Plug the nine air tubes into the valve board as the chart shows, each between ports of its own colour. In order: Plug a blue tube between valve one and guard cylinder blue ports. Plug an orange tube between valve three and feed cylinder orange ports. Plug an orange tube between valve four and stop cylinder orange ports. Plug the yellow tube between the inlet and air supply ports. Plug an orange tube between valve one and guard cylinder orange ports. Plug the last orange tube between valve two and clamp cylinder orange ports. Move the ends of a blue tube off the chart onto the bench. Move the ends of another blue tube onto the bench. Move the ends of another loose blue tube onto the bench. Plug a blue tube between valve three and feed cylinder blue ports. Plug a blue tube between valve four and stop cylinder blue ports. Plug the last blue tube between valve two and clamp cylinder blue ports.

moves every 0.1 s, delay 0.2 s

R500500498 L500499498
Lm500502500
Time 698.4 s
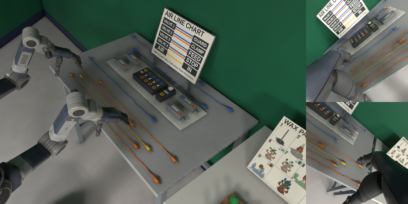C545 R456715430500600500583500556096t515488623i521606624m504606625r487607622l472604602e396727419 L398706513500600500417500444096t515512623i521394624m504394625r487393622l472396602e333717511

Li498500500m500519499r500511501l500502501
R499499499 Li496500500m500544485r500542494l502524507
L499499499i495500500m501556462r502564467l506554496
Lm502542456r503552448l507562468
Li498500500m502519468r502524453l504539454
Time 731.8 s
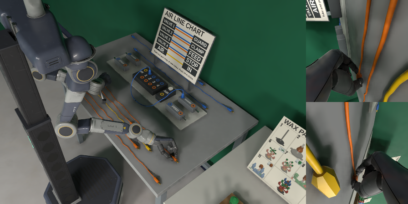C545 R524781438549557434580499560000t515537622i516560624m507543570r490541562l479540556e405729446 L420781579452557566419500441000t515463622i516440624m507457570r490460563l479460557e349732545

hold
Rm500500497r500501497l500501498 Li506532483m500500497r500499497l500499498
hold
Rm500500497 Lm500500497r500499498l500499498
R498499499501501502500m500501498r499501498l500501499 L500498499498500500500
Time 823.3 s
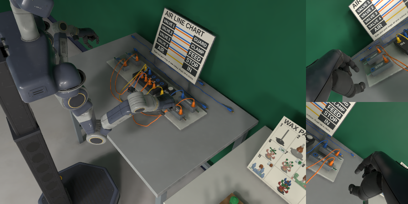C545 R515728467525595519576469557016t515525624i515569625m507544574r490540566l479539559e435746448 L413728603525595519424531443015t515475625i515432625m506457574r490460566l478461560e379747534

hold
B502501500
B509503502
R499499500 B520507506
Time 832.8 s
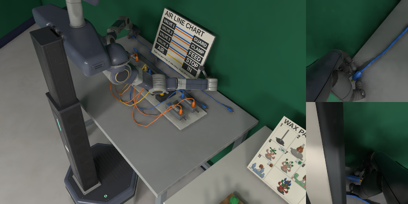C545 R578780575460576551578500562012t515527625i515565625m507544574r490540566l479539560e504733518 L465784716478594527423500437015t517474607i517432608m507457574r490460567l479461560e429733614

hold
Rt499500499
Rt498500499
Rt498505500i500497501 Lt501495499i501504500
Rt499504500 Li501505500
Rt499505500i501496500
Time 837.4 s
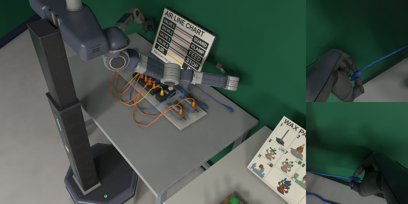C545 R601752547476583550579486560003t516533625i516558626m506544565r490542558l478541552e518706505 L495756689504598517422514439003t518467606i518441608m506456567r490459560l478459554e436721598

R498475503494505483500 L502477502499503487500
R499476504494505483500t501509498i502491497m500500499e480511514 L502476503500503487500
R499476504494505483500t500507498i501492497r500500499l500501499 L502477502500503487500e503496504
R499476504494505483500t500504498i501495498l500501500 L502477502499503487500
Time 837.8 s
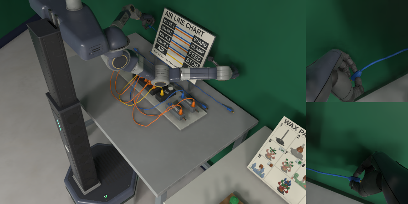C545 R602743548501590543578472556003t516534625i516559626m506544565r490542558l479541553e506715513 L498746689523596515423528442003t518467606i518441608m506456568r490459560l479459555e436721599

R499475503494505483500m500500501r500500501l500500501 L502476501500504487500
R498470502496504485500t500505499m500500502r500499502 L501470501502502489500
R498464501498503487500t500508498i500494498l501499502 L501463501505499492500
R499458500501503489500t501511497i501491497m501500500r500500499l501500500 L501456499508496495500
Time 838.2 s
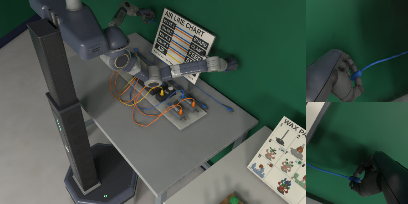C545 R603730550531590531573456553004t516533624i516558625m506544565r490542558l478541553e496721517 L500734690544589513428544446003t518467606i518441608m506456568r490459560l479459555e436719600

R499451500503502491500m500500498r500501498l500500499 L500450498511494497500
R498448499504501491500t500509498l500501498 L499447498512494498500e510495495
R498447498505501492500m500501498r500501498 L499446498513493499500e512493496
R498447499505501492500 L499446499513493499500e512492498
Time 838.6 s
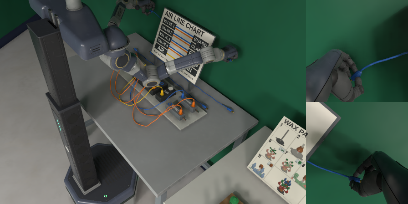C545 R603713551545584531567446550003t517534624i516558625m507544566r490542558l479541553e496720519 L500717691549583525434555448003t518467606i518441608m506456568r490459560l479459555e438719599

R498447499504502491500 L500446499513493498500
R497448498504502492500t501508498i501493498e508484511 L499447498512493498500
R495449497504502492500t501507498e507484511 L497448497512494499500
R489457493503503489500m500499501r500500501e501494506 L491455493512496500500
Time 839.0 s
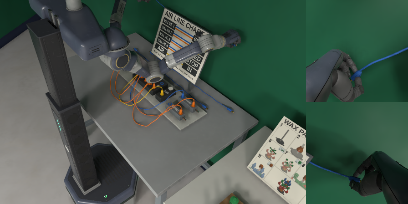C545 R603687550557574535559433544003t516534625i516558625m507545564r490543557l478542552e500714524 L500690692547574548442567454003t518467606i518441608m506456568r490459560l479459555e444715597

R483467488503504487500t500506498i501494498r500499501l500499501 L484466487511498502500
R475478482502506486500m500499502r500499502 L477477481509500503500
R468488478501507485500t500505498l500499502 L471487476507503505500
R466500476499505488500t500507498i501493498 L468499474504504504500i500503499
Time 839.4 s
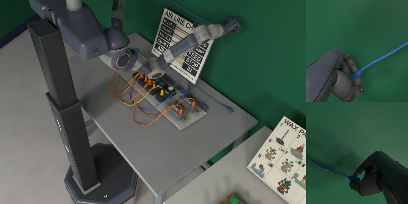C545 R599670548569563535551423539003t517534625i516559626m507544565r490543557l478541552e499713525 L497673689544565562444574462003t518467606i518441608m506456568r490459560l479459555e445713597

R468512475498503492500t500510497i501490497l501500500 L468511475501504502500i500504498m500500499l500500499
R470525475497500497500t501514496i502487496m500501498r500501498l501501499 L470525476498503500500t500498499i501504498m500500498r500500499
R472534475496496502500t501516495i502485495l501501498 L470535477496503499500t500497499i501505498m500500497r500499498l500500498
R472539475496495504500t502517495i503484494m500501498l500501498 L471540476495503498500i501505498r500499497e470528473
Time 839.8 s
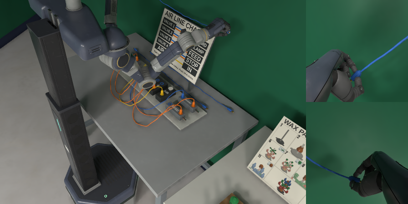C545 R585669538582550529539415536003t516534624i516558625m507544566r490542559l478540554e488726518 L483672679544563564439573470003t518467606i518441608m507456568r490459560l479459555e439720596

R472541475496495504500t501515495r500501499 L470541477494503497500m500499498l500499498e466526470
R472541475495494504500t501513496i502486495m500500499 L470541477494503497500m500499498r500499498
R471540475495494505500t501511497i502488496r499500499 L469542477494503497500i500504498l500499499
R471541475496495505500t500510497i501489497 L469542477493503497500
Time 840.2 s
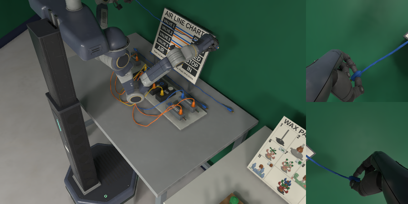C545 R571688526577555531539420545002t517535624i516558626m507545564r490543557l478542551e470738499 L469690668549566558440573468003t518467606i519442607m507456565r490458557l478459552e420735581

R472541475496495504500t500509497i501491497 L470540477494503497500i500503498
R472541475495494504500t500508497i501492497 L470540477494502498500t500498499
R472540476495495504500t500506498i501494498 L470541477494502498500m500500501r500501501l501501501
R472540476496495505500m500500501r500500501l500500501e457489466 L471540478494503497500t500499499i500502499m500501502r500501502
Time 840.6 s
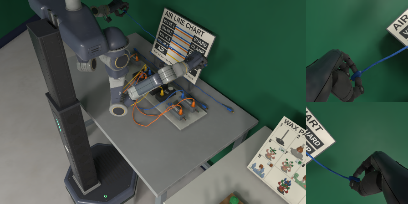C545 R560703518572561533540425552003t516534625i516558626m507545563r489543556l478542551e455740486 L458706659553568550441573464004t518467607i518442607m507455563r490457556l478458551e402740568

R472540476496495505500t500508498i501493498e459485470 L471540478494503497500m500501503l501501502
R472540476496495505500t501509498i502490497 L471540477494502498500m500501503r500501502l500501502
R472539476496496506500t501510497i502489496 L470539476494502499500
R471536476497498509500t500509498i501491497m500500499r500500499l501500499 L469536476494501503500
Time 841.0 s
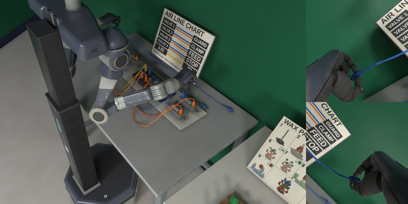C545 R545723506564569534541432561003t516534624i516558626m507545564r490543557l478542552e431733469 L443727647558570541443571459003t518467606i518441607m507456566r490458558l479459553e373734547

R470533475498500513500t500507498i501493498 L469534475493501507500r500500501
R470531475498501516500t500505499i501496499m500500501r501500500l501500500 L468532475492500510500t500498499i501503499
R470530474499503518500i501495498m500499502r500499502l501499502 L468531475491500513500t500497499i501504499m500499499r500499499l500499499
R470530474499504519500t500506498m499499503 L468531474491500514500i501504498m500499498r500499498
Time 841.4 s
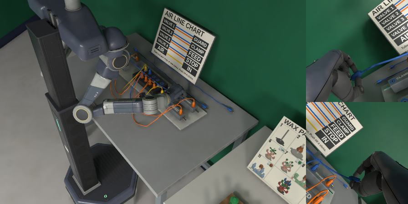C545 R533738497554577533547440564003t516534625i516558626m507545563r490543556l478542551e421727466 L430741638555576535439565454003t518467606i518441607m507456567r490459560l478460554e366727537

R470530475499504519500t500505499i500495499r500499502 L467531474492499513500t500496498r500499497l500499498e486478481
R470530475499503519500t500506498i500495499m500500502l500500501e487485489 L467531474492499513500t500497498m500500498
R470530474499503519500r500500501 L468531475491499513500t500499499i500502499m500500499
R475530478497503518500i501494498 L472531478491499514500m500500501r500500501l501500501
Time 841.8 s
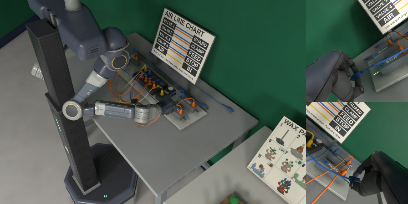C545 R519752486532590530565456562003t516534625i516559626m506544566r490542559l479541553e412721463 L415756626538589525428545447004t518467607i519442607m507455565r490458558l478459553e360717528

R480530482495503517500t500504499i501495498 L477531483491500514500m500500502r500501502l501501502
R488520490496502511500t501505499l501500501 L486521490494500509500m500501503
R496508497498500504500 Lr500500502
Rt501507498i501495498 L500501500499500501500m500500501
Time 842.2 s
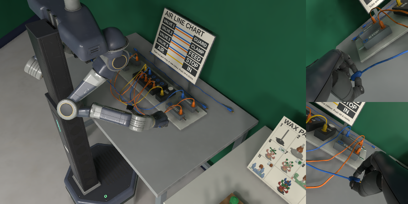C545 R505767475506597525578480559003t516534624i516558626m507544567r490542559l478541554e409716458 L400771616517598512422521442004t518467606i518441607m507456566r490458559l479459553e355710523

Rt500507498
Ri501494499m500500499r500500499l500500499 Ll500500501
Rt500508498i501492498
Rm500500498r500501498l500500498
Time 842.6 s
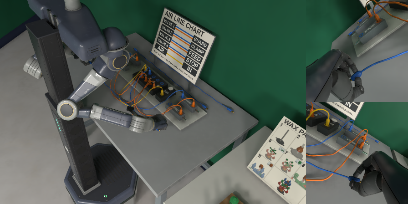C545 R505768475504597525578481559003t517534624i516558625m507544567r490542560l479541554e409716458 L400772615515598511421519441003t518467606i518441607m507456567r490458560l479460554e355710524

R501500501t501507498 L500500501
R502500502t501506498i501494498 L501500502
hold
Rt501505499i501495499m500500501r500499501l500500501
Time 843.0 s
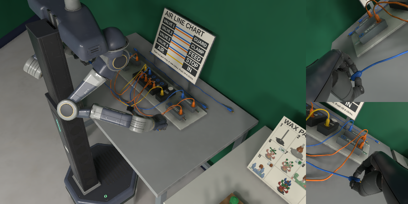C545 R505768475505597525578481559002t516534625i516558626m507544565r490542558l478541553e410716458 L400772616515598511421519441003t518467606i518441607m507456567r490458560l479460555e355711524

Ri500495499
Rt500506498
R499505499499500503500t500505498i500495498m500500501r500500501 L499505499498500502500
R498518497495500508500l501500501 L496518498494500507500
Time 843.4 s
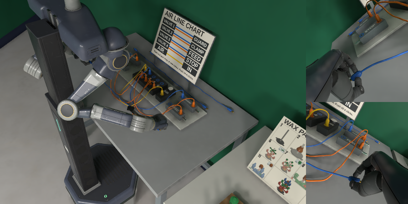C545 R505768475505597525578481559003t516534625i516558626m507544566r490542559l478541553e410716458 L400772616515598511421519441003t518467606i518441607m507456567r490458560l479460555e355711524

R497526497492500511500m499500501r500500501 L495527497492500510500
R498525498493501509500t501506499 L496525498493500509500
R499518498495501506500t501510498i501492498 L498518499496500507500t500498499
R500511499497500503500t501509498i501493498m500500498r500501498l500500499 L499511499498500504500t500499499r499500499l500500499
